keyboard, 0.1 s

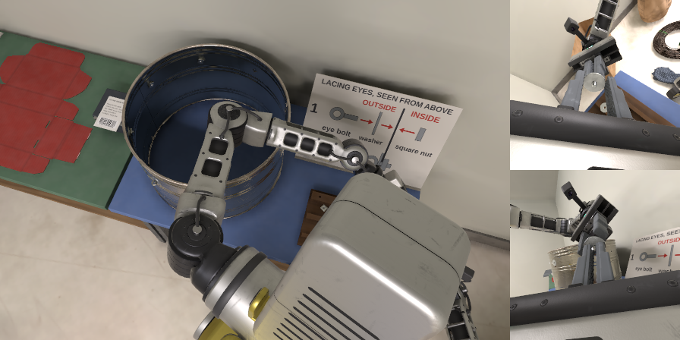R 367 902 243, -60 -50 63, 72 0 69, 6. L 349 883 258, 60 50 -62, -77 56 -29, 31. Base. Camera 1117, 1 91 41, 100 -1 0

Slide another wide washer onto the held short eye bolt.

R> x6 L> z14
